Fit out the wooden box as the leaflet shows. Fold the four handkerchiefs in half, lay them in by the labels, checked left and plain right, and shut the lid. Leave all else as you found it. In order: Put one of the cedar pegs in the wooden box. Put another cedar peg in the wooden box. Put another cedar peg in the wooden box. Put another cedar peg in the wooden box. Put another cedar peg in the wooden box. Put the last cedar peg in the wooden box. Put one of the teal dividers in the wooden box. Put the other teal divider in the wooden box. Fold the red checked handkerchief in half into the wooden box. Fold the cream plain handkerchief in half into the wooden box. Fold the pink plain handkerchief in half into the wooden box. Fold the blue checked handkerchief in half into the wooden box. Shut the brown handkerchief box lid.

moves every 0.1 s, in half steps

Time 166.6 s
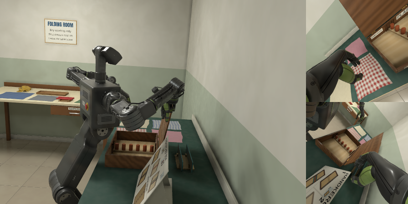C513 R523603596500600500481500598032t515523624i524570625m507570625r490541566l479539560e482583524 L449633765500600500400500505030t515475625i523431626m506430626r490459566l479461560e352574754

R517502497501492499500t500499500i500501500m500501500
R537508490501482496500
R553512484501474496500
R563516483500470494500
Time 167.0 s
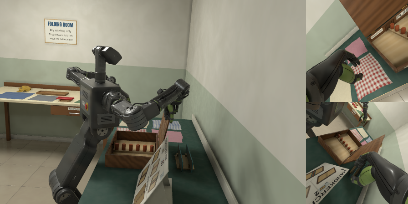C513 R529605594502600501470499595034t515523624i524571625m507571625r490541566l479539560e488584526 L449633765500600500400500505030t515475625i523431626m506430626r490459566l479461560e352574754

R566518485501468493500
R565520490503468491500
R559524496504468493500
R555528500504468493500
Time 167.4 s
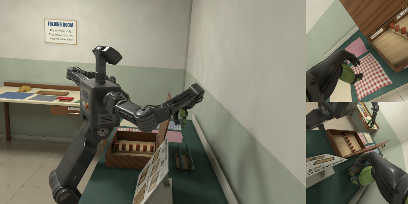C513 R543609592506600505448499585034t515522624i524571625m507571625r490541566l479539560e499586532 L449633765500600500400500505030t515475625i523431626m506430626r490459566l479461560e352574754

R553532506503468491500
R548534507504468490500
R537528507504474493500
R526518505503484494500
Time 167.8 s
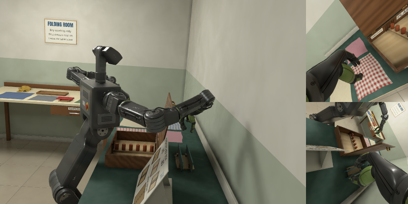C513 R554617593510599510430500572034t515522624i524571625m507571625r490541566l479539560e508589539 L449633765500600500400500505030t515475625i523431626m506430626r490459566l479461560e352574754

R511508503501492499500
hold
hold
hold
